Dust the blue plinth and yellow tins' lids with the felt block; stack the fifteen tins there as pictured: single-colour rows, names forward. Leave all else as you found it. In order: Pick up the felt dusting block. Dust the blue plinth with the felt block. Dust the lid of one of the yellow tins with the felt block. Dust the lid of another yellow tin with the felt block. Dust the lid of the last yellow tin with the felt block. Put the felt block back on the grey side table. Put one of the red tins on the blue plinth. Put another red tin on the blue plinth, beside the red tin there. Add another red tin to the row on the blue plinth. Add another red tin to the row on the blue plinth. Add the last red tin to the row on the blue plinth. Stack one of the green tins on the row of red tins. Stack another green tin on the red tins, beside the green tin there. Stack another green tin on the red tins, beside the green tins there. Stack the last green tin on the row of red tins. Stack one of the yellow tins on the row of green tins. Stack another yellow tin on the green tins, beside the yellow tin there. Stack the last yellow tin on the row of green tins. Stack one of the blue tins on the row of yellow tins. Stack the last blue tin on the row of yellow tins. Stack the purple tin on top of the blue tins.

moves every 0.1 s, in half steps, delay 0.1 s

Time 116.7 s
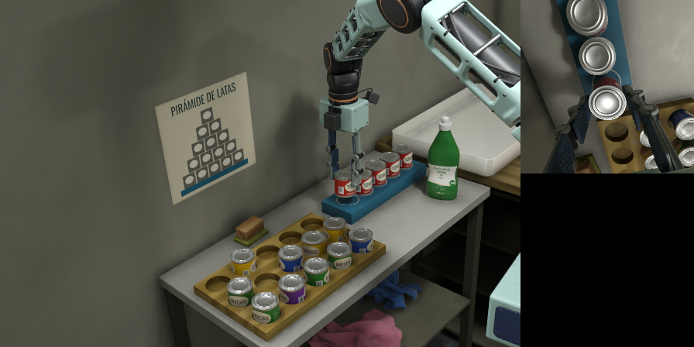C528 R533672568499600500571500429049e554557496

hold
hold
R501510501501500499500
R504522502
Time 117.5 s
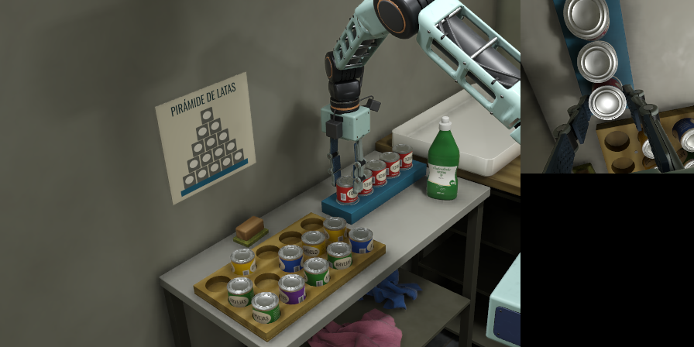C528 R533677569500600500571500430049e553559498

hold
hold
R500500500500500500517
hold
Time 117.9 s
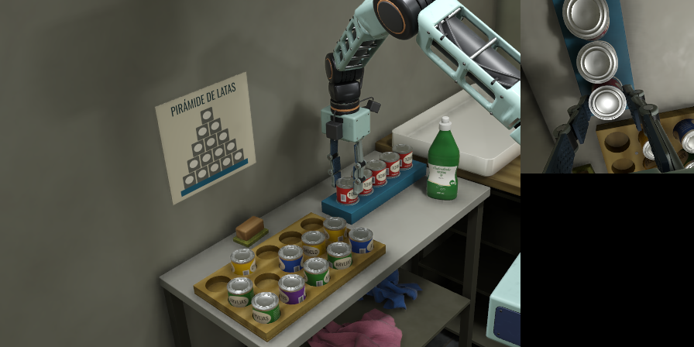C528 R533677569500600500571500430050e553560498

hold
hold
hold
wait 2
R499482499
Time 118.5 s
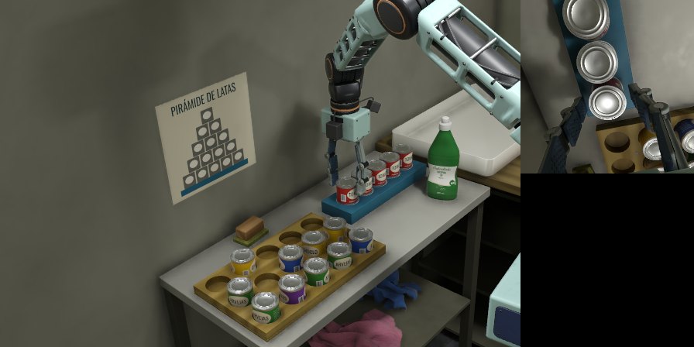C528 R533677569500600500571500430066e553560498

R497464494
R485460473500494500500
R472470450500488500500
R455484421500482500500
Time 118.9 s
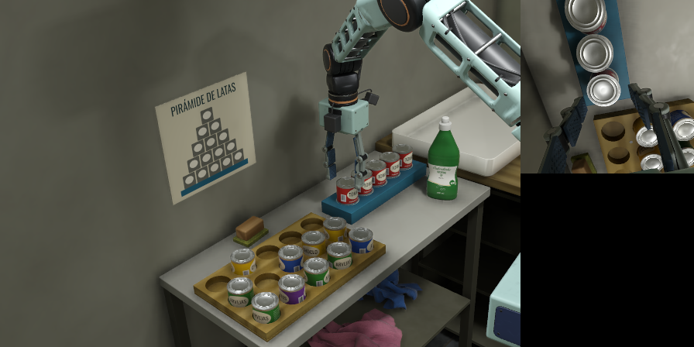C528 R531671565500600500573500432066e553556495

R446494399500476500500
R442502389501474499500
R439506389499474499500
R438508388499474499500
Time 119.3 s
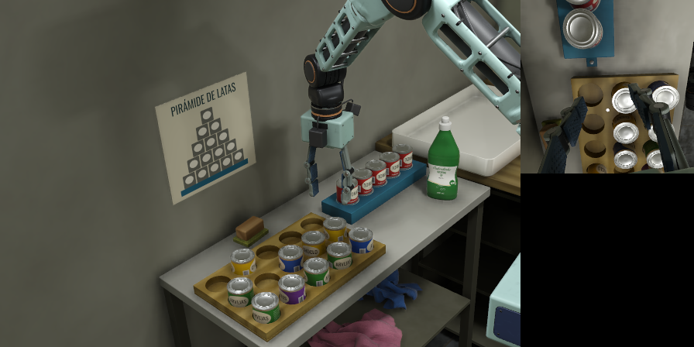C528 R520670543500600501584501446066e552548482

R439506389499474499500
R439506387500474500500
R441506388499474501500
R439506389497474500500
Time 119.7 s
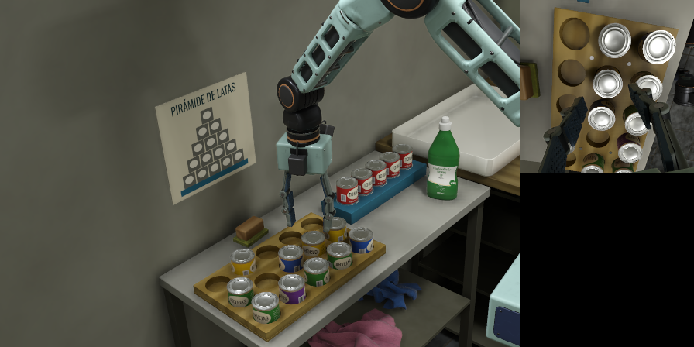C528 R507672519500600501593500464066e549544470

R441506391499474499500
R439508389500474500500
R441506388499474501500e482506446
R445506395499476501500e483508450
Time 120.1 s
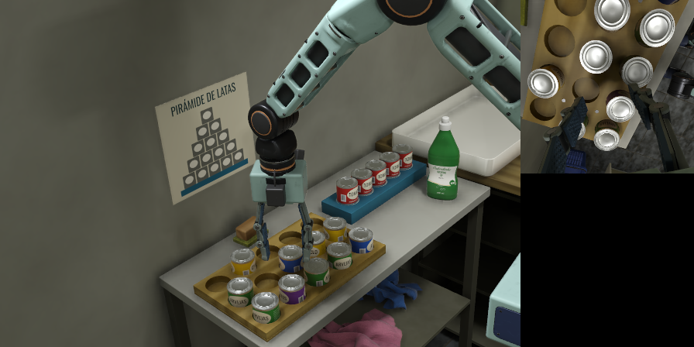C528 R494673495500600501599500483066e546543459

R450506409500480500500
R464504433500484500500
R477502456499490501500
R489502480499496501500
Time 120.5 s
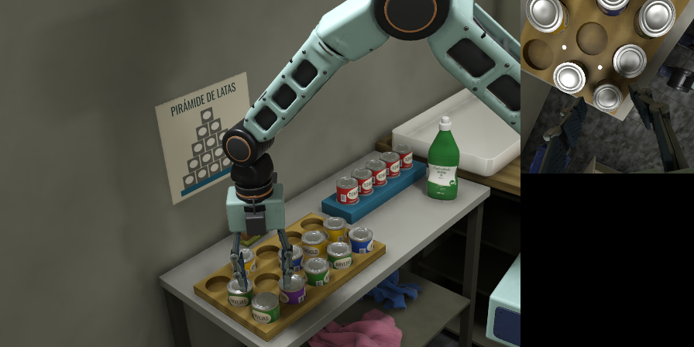C528 R484674477500600501600500497066e543545449

hold
hold
hold
hold
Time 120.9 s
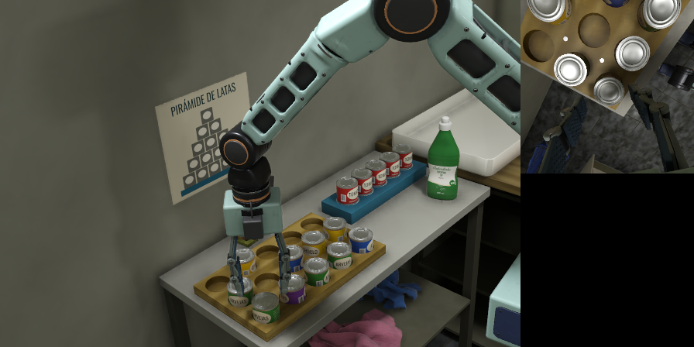C528 R484674476500600501600500498066e542545448

hold
R503518500499498499500
R507536499
R506542500
R504536499
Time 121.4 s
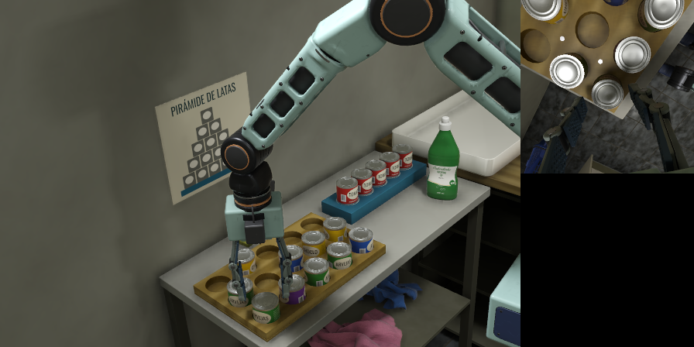C528 R484678476501600500600499499066e541547449

R500526500
R500516500499502501474
R500508500
R500504500500500500500
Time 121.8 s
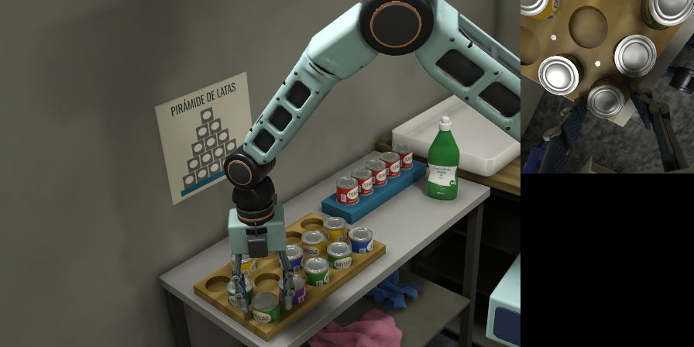C528 R485684476500600500600500498065e538550450

hold
hold
R500480500
R500454500
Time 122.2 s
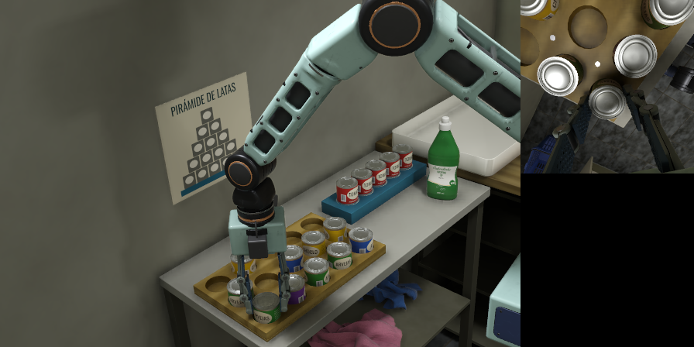C528 R485684476500600500600500498049e538550450

R500426500
R503410503500498500500
R512406522500492500500
R528412545500486500500
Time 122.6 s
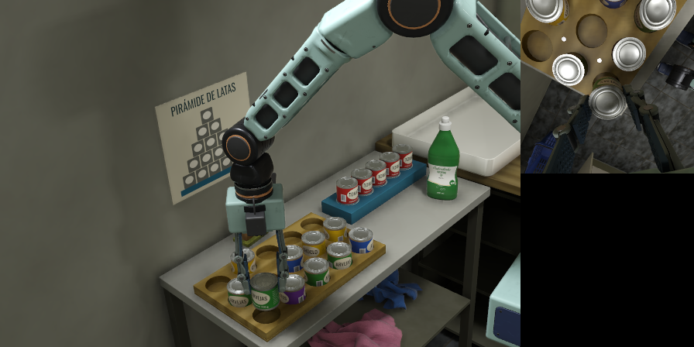C528 R485670476500600500600500499049e545543448

R545424571499478499500
R557432586499472499500
R564448599500468500500
R569464605501468499500
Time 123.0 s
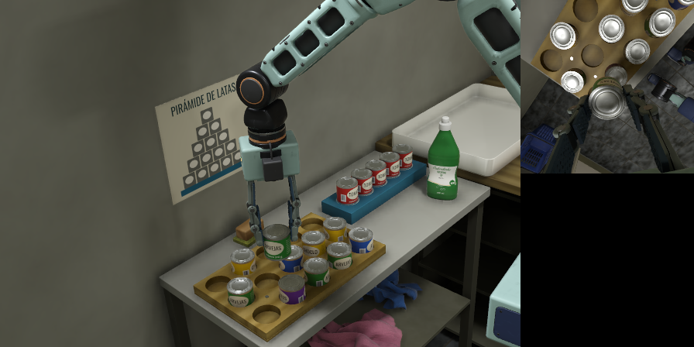C528 R494653490500600499599500515049e557534454

R572480608501468499500
R571492609500468500500
R573500612501466499500
R573508612503466500500
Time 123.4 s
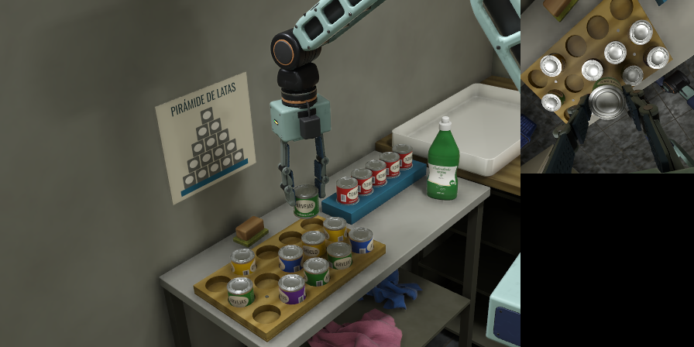C528 R509647513500600499592501538049e564532464

R573512610503468500500
R573514610501468499500
R573518612501468499500
R572518611501468501500
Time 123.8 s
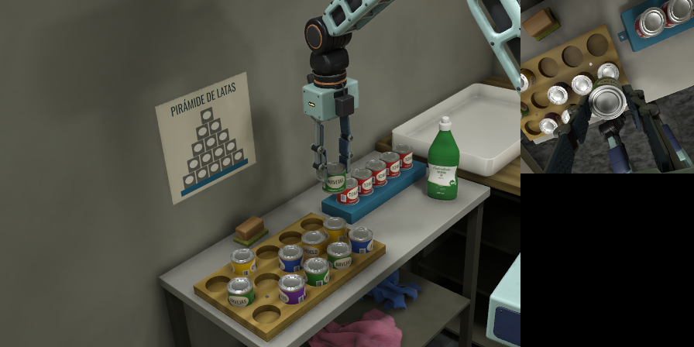C528 R525650537500600499580500560049e567535476

R572516611501468501500
R573516610503468500500e511534567
R575518611503468500500
R572518608503468500500
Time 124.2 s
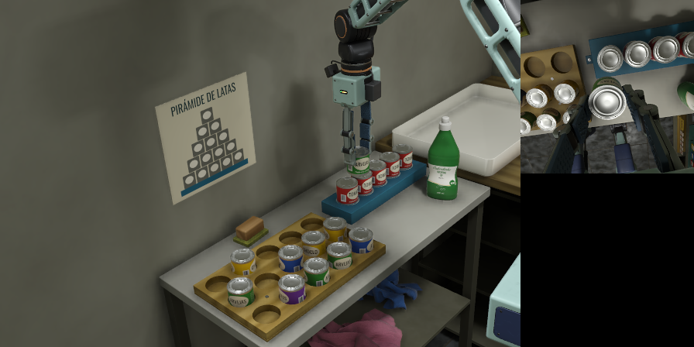C528 R541653561500600499564501577049e570541492

R573516610503468500500
R571516609501468501500
R569516605500470500500
R564516594503472500500
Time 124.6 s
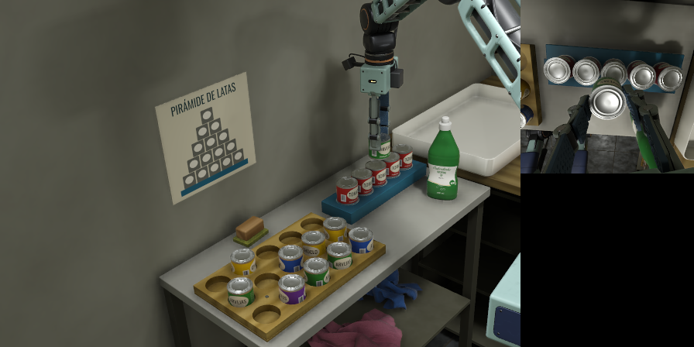C528 R556657585500600499544501590049e576553508

R546512569503478500500
R527506543503488500500
R512502522503494500500
hold
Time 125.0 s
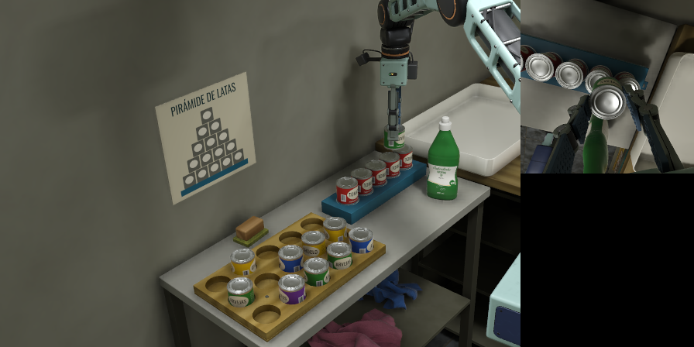C528 R567660601500600499529501596049e582565519

hold
hold
R503512503
R505524506
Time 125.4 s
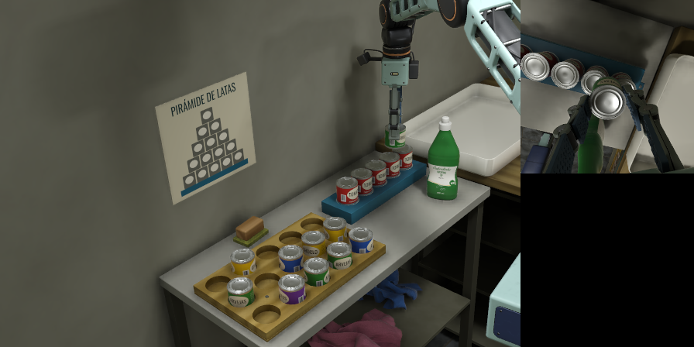C528 R567660601500600500528500596049e583565519

R504528504
R503522503
R500512500501500499500
R500508500
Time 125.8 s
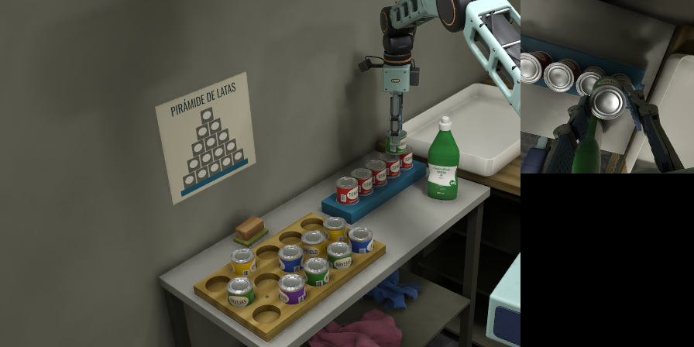C528 R568665602500600500528500596049e583567521

R500504500
hold
hold
R500502500500500500517
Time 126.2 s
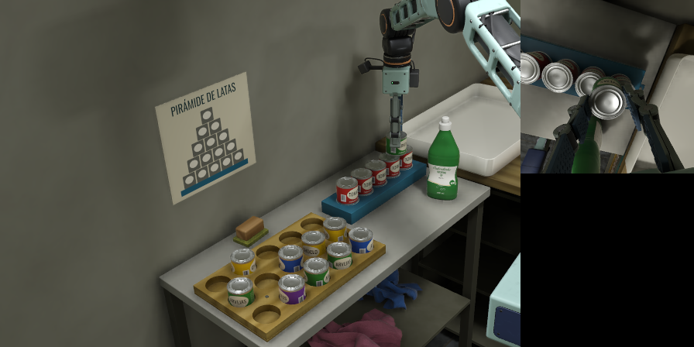C528 R568665602501600500528500596049e582568521

R500500500
hold
hold
hold
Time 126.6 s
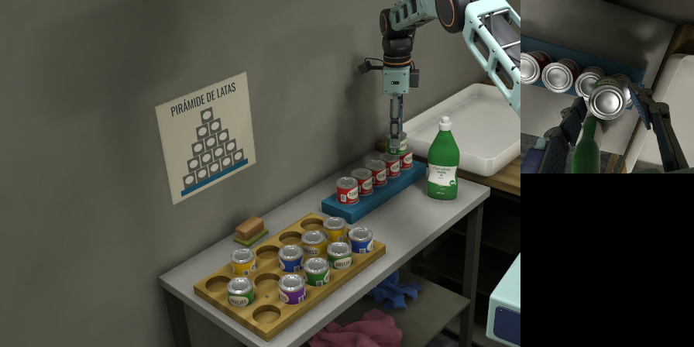C528 R568665602501600500528500596066e582568521

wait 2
R500480500
R500460500
R499442496500502500500
R495440489500504500500
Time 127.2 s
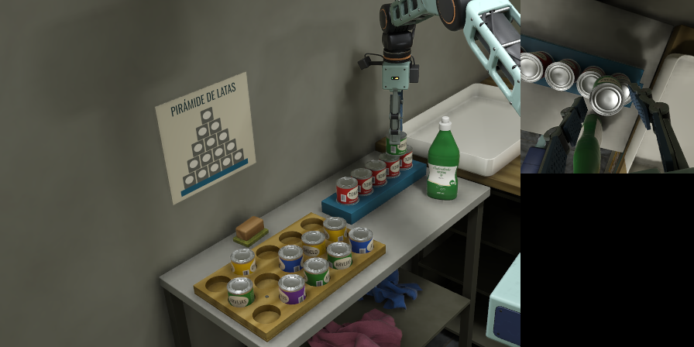C528 R568661602501600500528500596066e583566520

R481456466500512500500
R465478440500522500500
R449500417500532500500
R441514399500538500500
